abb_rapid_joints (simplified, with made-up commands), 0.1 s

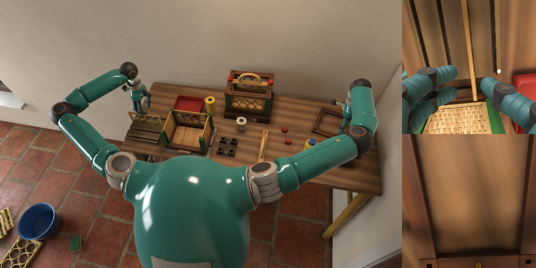R joints 79 87 -67 58 101 -80 14, 511 -604 38, -1 0 -100, 91 -41 0, 126, tips 0 -101 126, 12 102 129, -12 102 129. L joints 109 85 -77 105 -77 89 27, 487 304 157, 0 0 -100, 95 -30 0, 23, tips 0 20 146, 12 -19 146, -12 -20 146. Torso joints 414. Base. Camera -303 -187 1106, 56 18 -81, 13 -98 -13
T_ROB_R: MoveAbsJ [78.7,86.5,-67.1,57.5,100.9,-79.7,13.7], v10, fine, tool0;
T_ROB_R: g_MoveTo 126.1;
T_ROB_R: Set_thumb [0.0,-100.9,125.8];
T_ROB_R: Set_index [11.5,101.9,128.8];
T_ROB_R: Set_middle [-11.5,101.9,128.8];
T_ROB_L: MoveAbsJ [108.8,85.1,-77.3,105.3,-76.8,88.7,27.3], v10, fine, tool0;
T_ROB_L: g_MoveTo 22.7;
T_ROB_L: Set_thumb [0.0,20.2,145.7];
T_ROB_L: Set_index [11.5,-19.4,146.3];
T_ROB_L: Set_middle [-11.5,-19.7,146.2];
Set_torso [413.5];
Set_base [0.0,0.0,0.0];

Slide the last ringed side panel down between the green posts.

T_ROB_R: MoveAbsJ [78.7,86.4,-67.1,57.4,100.8,-79.8,13.6], v10, fine, tool0;
T_ROB_R: Set_thumb [0.0,-101.1,125.7];
T_ROB_R: Set_index [11.5,101.4,128.5];
T_ROB_R: Set_middle [-11.5,101.4,128.5];
T_ROB_L: MoveAbsJ [105.8,87.1,-78.2,102.7,-78.0,86.4,30.4], v300, fine, tool0;
T_ROB_L: g_MoveTo 22.6;
T_ROB_L: Set_index [11.5,-19.0,146.3];
T_ROB_L: Set_middle [-11.5,-18.9,146.1];
Set_base [-0.2,0.2,0.0];
